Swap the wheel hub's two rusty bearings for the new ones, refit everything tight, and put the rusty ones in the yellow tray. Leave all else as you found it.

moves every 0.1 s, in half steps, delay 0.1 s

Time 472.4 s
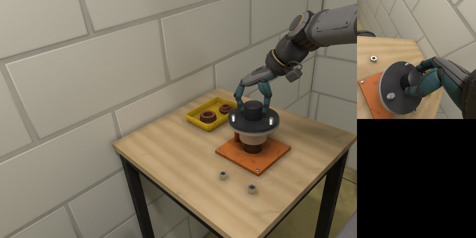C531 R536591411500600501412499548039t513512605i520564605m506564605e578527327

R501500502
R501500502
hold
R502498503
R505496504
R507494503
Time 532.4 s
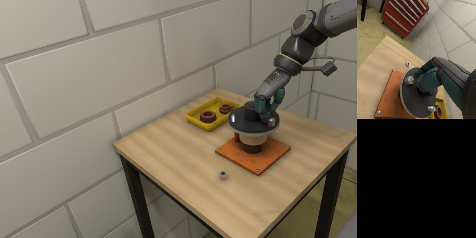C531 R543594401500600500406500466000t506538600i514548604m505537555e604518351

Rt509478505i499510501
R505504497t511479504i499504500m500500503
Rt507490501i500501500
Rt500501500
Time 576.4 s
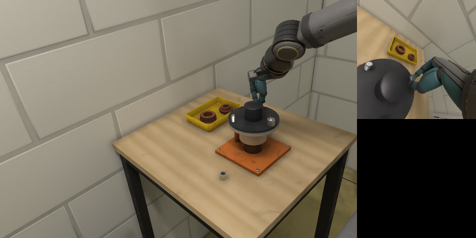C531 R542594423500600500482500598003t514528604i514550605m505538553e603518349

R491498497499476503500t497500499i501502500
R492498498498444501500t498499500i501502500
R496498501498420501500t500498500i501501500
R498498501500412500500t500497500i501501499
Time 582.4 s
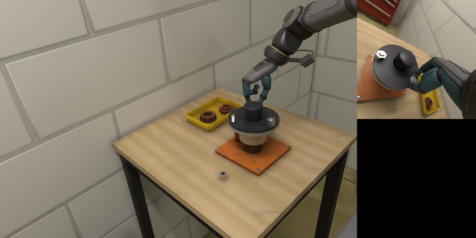C531 R540594423500600500400500494005t511526604i513551605m506537556e590521358

Rt505511497i501489497
Rt505513496i502488496
Rt505514496i502486495m500501499
R501498502500514500500t506517494i503484493m500501499
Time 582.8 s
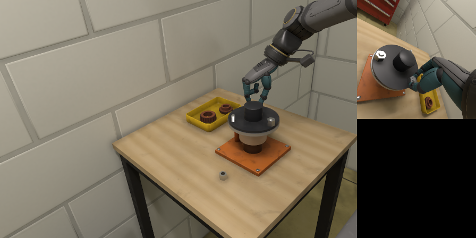C531 R540594423500600499400500495005t511526604i514551605m506537554e590521358

R501498502500540500500
R503498501500564500500i502484494
R502498499500578500500
R503500498500580500500t506515495i501486495
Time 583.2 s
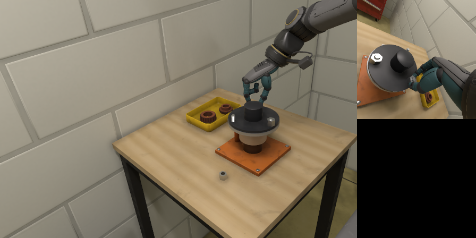C531 R540594423500600499403500523004t511527604i514551605m506538553e596519354

R503500501500578500500t507516495i502484494
R503498501500564500500
R501498502t510516495
R501498502502518499500
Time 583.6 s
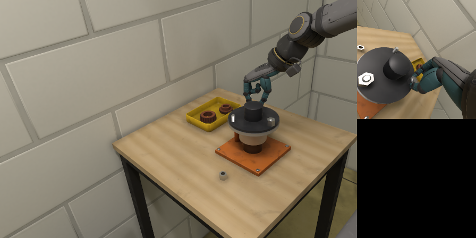C531 R540594423500600499417500556004t508528604i514551605m506538553e604518350

hold
Rt512516494
hold
hold
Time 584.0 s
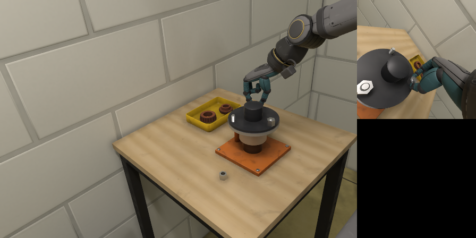C531 R540594423500600500419500559004t508527604i514551605m506538553e605518350

Rt507508498i500492497
R501498502500502500500t500500501i500499500
Rt500499500i500501500
Rt500499500i500502500
Rt501498500i500502500
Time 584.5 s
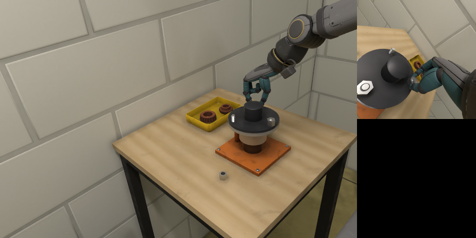C531 R540594423500600500420500560007t507526604i514554606m506538553e605518350

Rt501497500i500502500
R501500502t502495500i499504500m500499503
Rt503496500m500499506
Rt504497500m500498506
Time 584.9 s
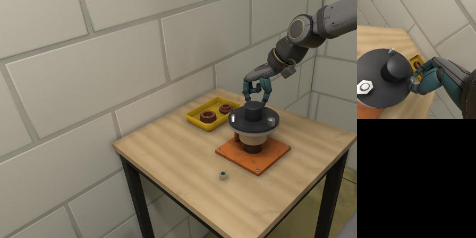C531 R541594423500600500420500560013t510521604i514557606m506536557e605518350

Rm500500505
Rm500500504
hold
R500502500i499500500
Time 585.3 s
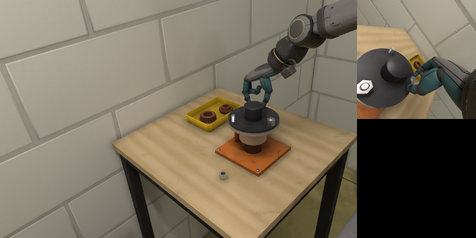C531 R541594423500600500420500560014t512520604i513558606m506536562e605518350

hold
hold
hold
R499476503
R497452499
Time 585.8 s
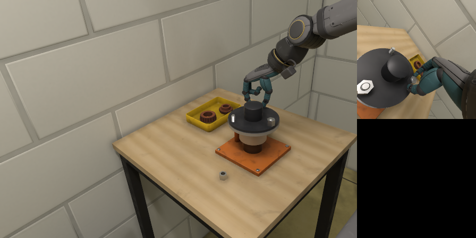C531 R541594423500600500420500560014t512520604i512558606m506536562e605518350

R487428484498504501500
R474422465498508501500
R448444433500514500500
R426478407500518500500
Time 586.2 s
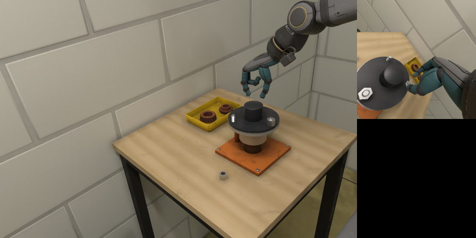C531 R538583419500600499421500562014t512520604i512558606m506536562e610518348

R412524390500518500500
R410558387500518500500
R416590392500516500500
R424608404500514500500
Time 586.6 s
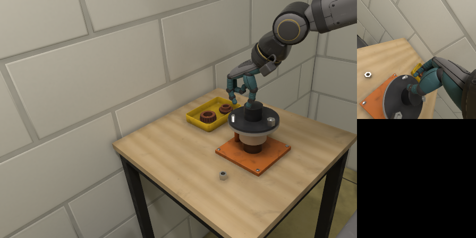C531 R522589400501600500429500570014t512520604i512558606m506536562e607518346

R440616425499512503500
R455612443499512503500
R474592465
R487570480498506501500
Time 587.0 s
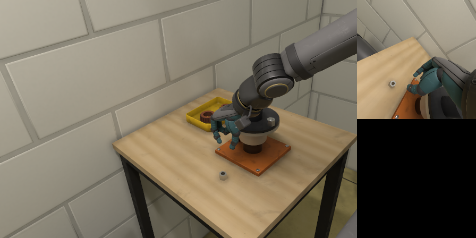C531 R514606389500600501433500574014t512520604i512558606m506536562e595519348

R496540493498504501500
hold
hold
hold
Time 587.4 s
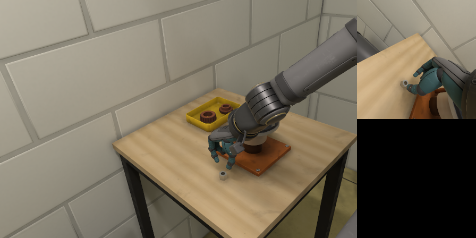C531 R513613387500600500435500576014t512520604i512558606m506536562e592519348

hold
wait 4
R501518502500506500500
R501534502500514500500
R501550502500518500500e458512494
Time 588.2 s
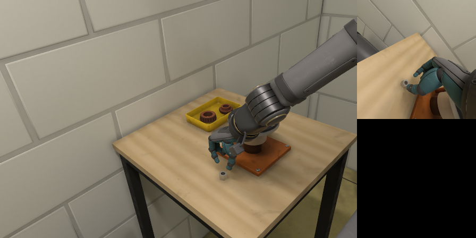C531 R513616387500600500438500579014t512520604i512558606m506536562e590520349

R501548504500518500500t500502501i500495500
R499534503500514500500t500504501i500493500
hold
R501504502t500506500i501493500
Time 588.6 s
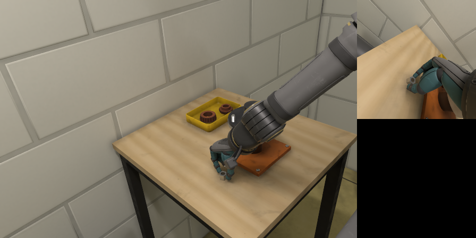C531 R513622388500600500444500583008t512524605i513552606m506536562e584522348

Rt501506500i501494500
Rt500503499i500497499
R501500502t501507498i501492497
Rt501512496i502488495m500500498
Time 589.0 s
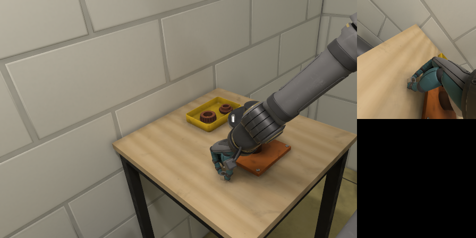C531 R513622388500600500444500583006t512525605i513551606m506536562e584522348

Rt502516495i503485494m500500497
hold
Rm500500497
R501488502500498500500m500500497
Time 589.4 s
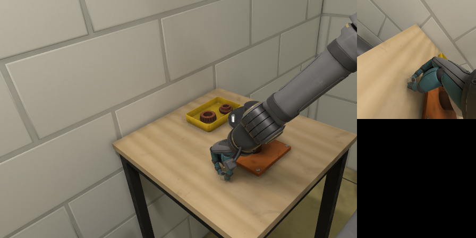C531 R513622388500600500444500583005t513525605i514550605m506536559e584522348

R501470502
R503440508500490500500
R508412516500480500500m500500497
R515388533500468500500
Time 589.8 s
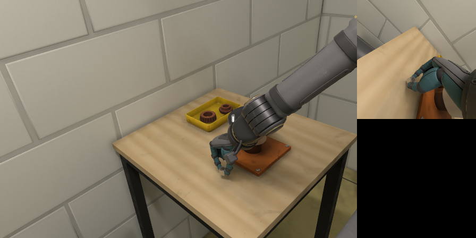C531 R513614389500600500441500580005t513526605i514550605m506536556e590520348

R523374549500458500500
R530374567500452500500
R537382577500448500500m500501499
R537406577500446500500
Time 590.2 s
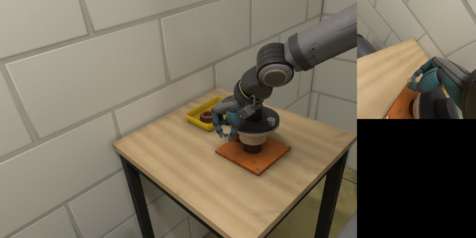C531 R519591400500600500421500561005t513526605i514550605m506537554e603518347

R533436572500446500500
R525472555500452500500
R514504536500462500500
R507518517500476500500
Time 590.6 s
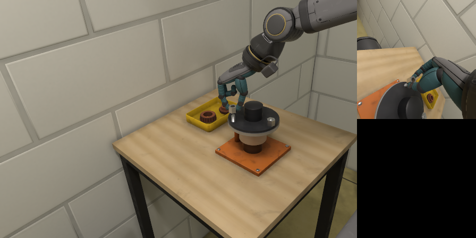C531 R523587408500600500408500538005t513526605i514550605m506537553e603518349

R503518508
hold
hold
hold
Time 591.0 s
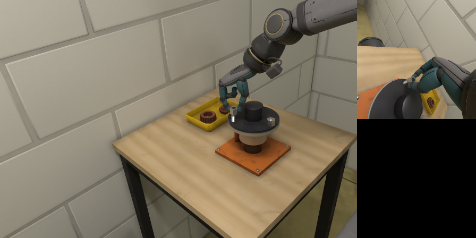C531 R523588409500600500407500535005t513526605i514550605m506537553e601518350

hold
hold
Rt503515495i501486495m500501499
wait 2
R500502500
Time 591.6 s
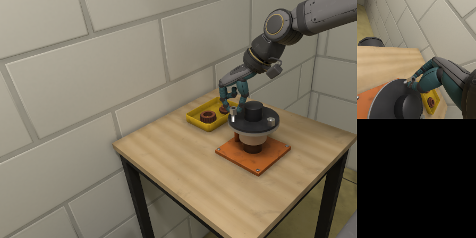C531 R523588409500600500407500535005t514526604i513550606m506538552e601518350

R498506501
R498512501
R498514501
R501514502
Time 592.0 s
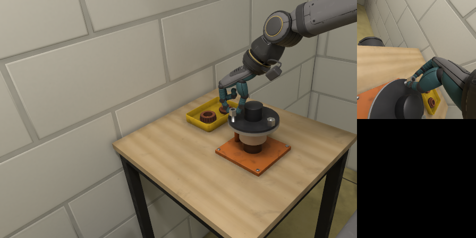C531 R523590409500600500407500536005t514526604i513550606m506538552e601518350

R501514502
R501514502
R500516500
R500512500
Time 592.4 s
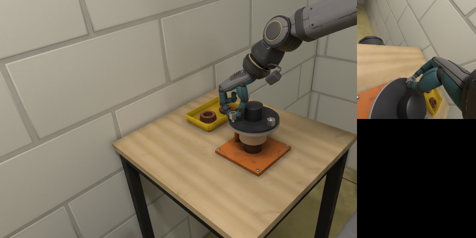C531 R523593409500600500407500536005t514526604i513550606m506538552e600518350

R500508500t500514496
hold
hold
R501502502500526500500t501516494i503483493
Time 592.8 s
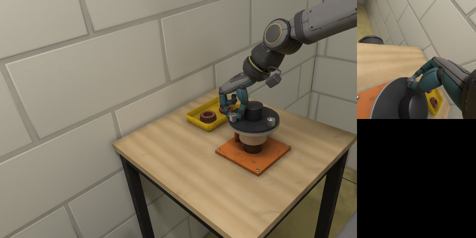C531 R523593409500600500407500536005t514526605i513550606m506538552e599518350

R503504501500554500500t501518494i503481493
R502502499500576500500i503481492
R502502499500582500500
R502502499500588500500
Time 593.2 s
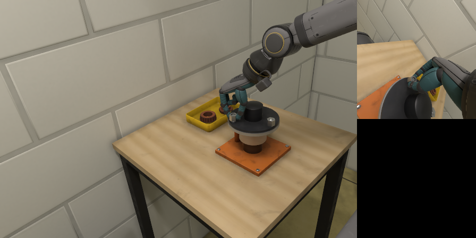C531 R523593408501600499428501569005t512527604i513551606m506538552e602518349

R503502501500594500500
R503502501503608501500
R503502501503626501500
R502502499503638501500
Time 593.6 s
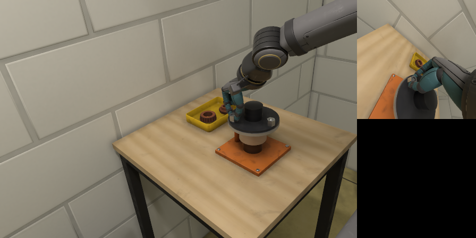C531 R523593408500600499473501596005t512527604i513551606m506538552e597518348

R502502499502646499500
R501502497502646499500e382540511
R501502497501646497500
R499502496502616499500
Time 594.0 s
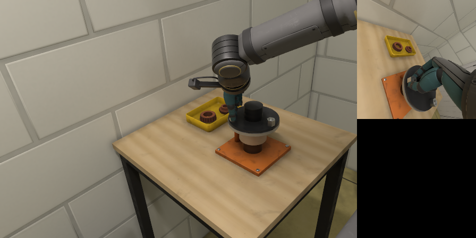C531 R523593408499600500561501579005t512527604i513550606m506538552e579524351

R501502497502572499500t503516494i503482493
Rt501508498i501491497
Rt500499500i499500500
R500502500499472498500i499501500
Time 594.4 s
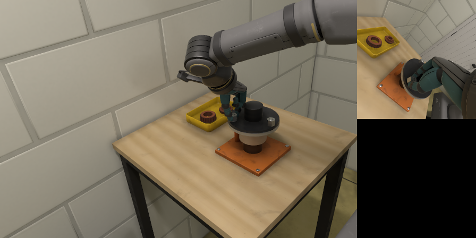C531 R523593408500600501576500565006t513526605i513551606m506538552e572528352

R501500502499426498500t500498500i500501500
R501498502500386500500t499498500i500501500
R502498503498364501500t499496500i500502500
R501498502498358501500t500495500i500506499m500500503
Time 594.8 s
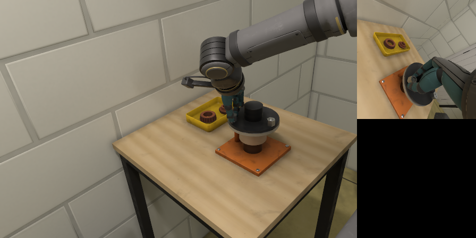C531 R523594408500600500534500594010t512523605i513554606m506538552e584522350

R501498502498356501500t500496500m500499505
R500498500501364502500t500499500m500498507
R499498503501378502500i500501500m499499506
R498498504501392502500i500499500m499500505
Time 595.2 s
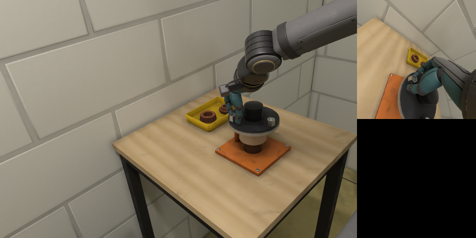C531 R524594408501600499450501587015t512521605i513559605m505537560e600518348

R499496506501404502500m500500503
R498496504501412502500m500500502
R499496506501414502500
R498498504501422502500t501505500i500496500
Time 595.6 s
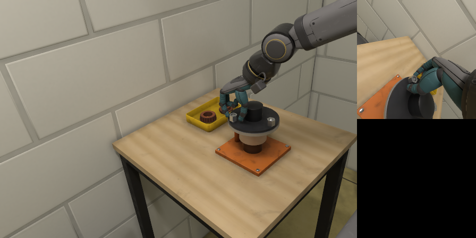C531 R524593408501600500414501551014t512521605i513558605m505537562e602518349

R497498502501446502500t500506500i500491500
Ri500491500
Rt500505500i500495500
R500500500500508500500t500502499
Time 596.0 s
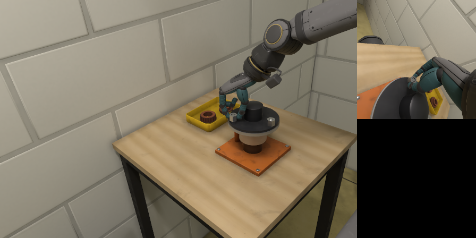C531 R523593408500600500406500535006t512525605i513552606m505537562e600518350

R503500501499536498500t501509497i501491497m500500499
R502500499499560498500t502515495i503485494m500500497
R502500499500576500500t502518494i503482493
R500500500501582502500t502516495m500500497
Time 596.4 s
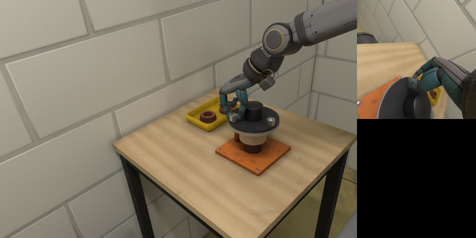C531 R523593408501600499423501563004t512528604i513552605m505537560e602518349

R500500500501590502500i503482493m500500497
R500498500501598502500
R500498500503614501500m500500497
R500498500503628501500
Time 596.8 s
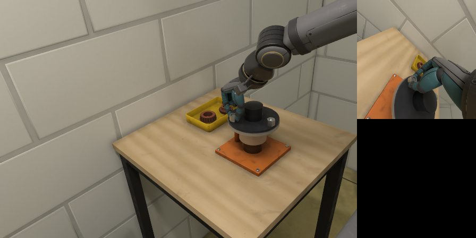C531 R523593408500600499461501592004t512528604i513552606m505537557e599518348

R500498500502640499500
R500498500502644499500m500500498
R499500498502646499500e379544513
R499500498502640499500
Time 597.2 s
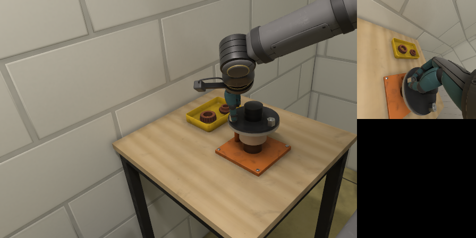C531 R523593408499600499540501592004t512527604i514551605m505537555e583522351

R499500498502604499500t503516494m500501498
Rt503513496i502486495
Rt501505499i500494499m500500499
R500498500500498500500t500499500i500501500m500499501
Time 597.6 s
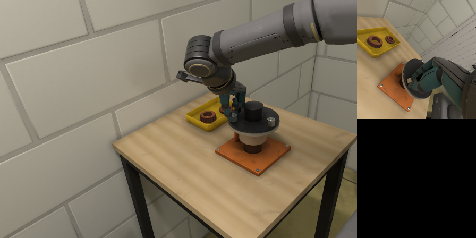C531 R523593408500600500576500565005t512527604i513553606m505538553e572528352

R500498500500458500500t500498500
R501500502500414500500t500498500i500501500
R503500501500376500500t500497500i500501500
R503500501500360500500t500495500i500504500m500500501
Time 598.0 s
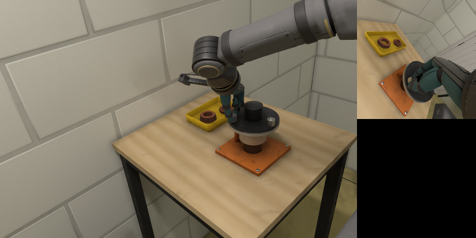C531 R523593408500600500547500588008t512525605i513554606m505537554e580523350

R501498502500356500500t500495500i500504499m500500504
R501498502500358500500t501497500i500504499m500500505
R501498502500368500500i500501500m500500505
R501500502500382500500i499500500m500500505
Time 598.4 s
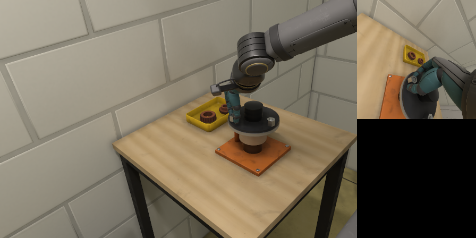C531 R523594408501600499460501592014t513521605i513559605m505537559e598518348

R499498503500396500500
R499498506501408502500
R499498506501412502500
R499498506501414502500t500501500
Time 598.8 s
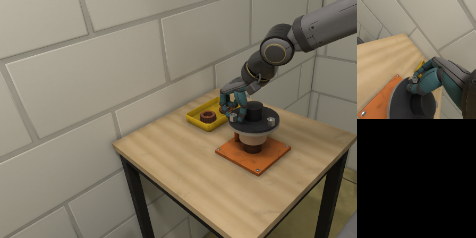C531 R523594408501600499422501563014t513521605i512558605m505536562e602518348

R498496504501430502500t500505500i500495500
R497498502499456503500
Rt500505500i500495500
Rt500505500i501495500
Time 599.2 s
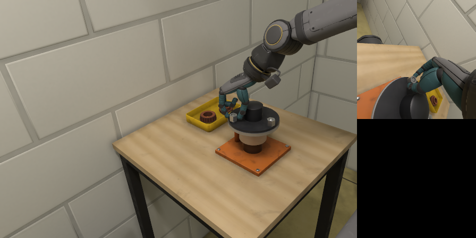C531 R523593408500600500407500536007t513525605i513554605m505537562e600518350

R500500500500498500500t500501500i501495500
Rt500503499i500496499
Rt501510497i501491497m500500498
Rt502517494i503485494m500500497
Rt502518494i503484494
Rt502518494i503483494m500500497
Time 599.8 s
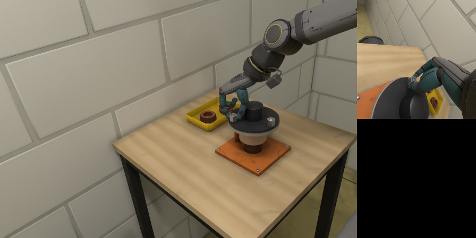C531 R523593408500600500407500536004t513527604i514551605m506537559e600518350

R500498500500506500500i502483493m500500497
R500500500499530498500
R502500499499556498500m500500497
R502500499500574500500
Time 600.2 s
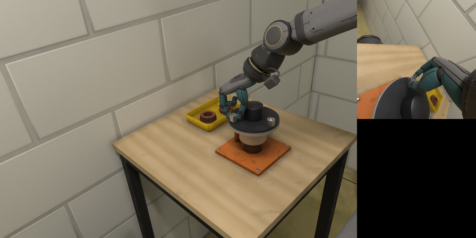C531 R523594408501600499412501548004t512527604i513551605m506537557e601518349

R502500499501582502500
R500500500501588502500t503516494m500500498
R500500500501594502500
R501500502502610499500
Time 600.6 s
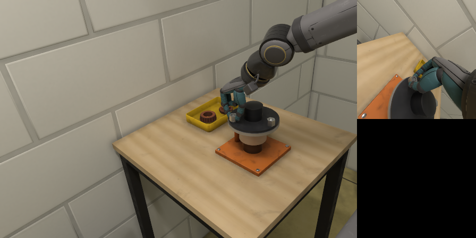C531 R523594408500600499445501583004t512528604i513552605m506537554e601518348

R500498500502626499500m500501499
R500498500502640499500
R500498500502644499500
R500500500502646499500e382542511
